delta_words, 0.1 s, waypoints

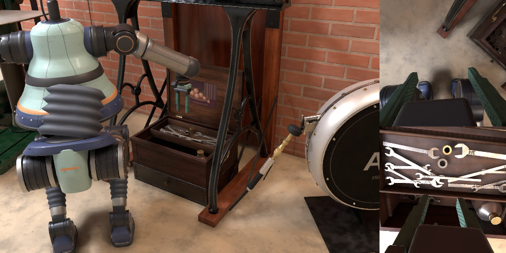R -66 801 1755, -4 100 -7, 83 -1 -56, 44. L -499 611 1669, 0 100 0, 98 0 19, 80. Camera 1182, -2 46 89, 100 4 0

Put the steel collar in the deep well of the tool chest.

R right 14 down 72 away 18 tipnear 2 tipleft 2 L right 0 tipaway 0
